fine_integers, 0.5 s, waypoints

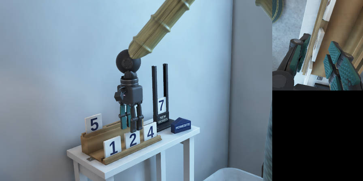R 691 -153 96, 0 1 -100, 98 -17 0, 40. Camera 80 596 459, 60 -77 -24, -80 -60 -5
69113,-15339,9588,-24053,-20172,-117,3950

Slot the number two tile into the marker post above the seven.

69158,-15347,7199,-24039,-20168,-198,3950
